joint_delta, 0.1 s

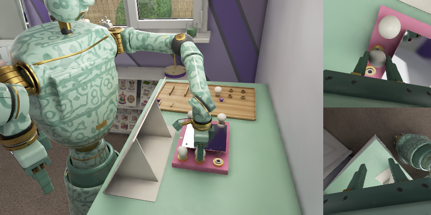R joints 141 77 -116 120 -117 121 100, 395 -373 281, 0 0 -100, -99 17 0, 53. L joints 103 13 -118 70 -98 77 -123, 575 91 74, 0 -1 -100, -43 90 -1, 38. Torso joints 274. Base. Camera 855 -509 700, -50 68 -54, 83 56 -7

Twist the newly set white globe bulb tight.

L504502495507506486243496 B500500500
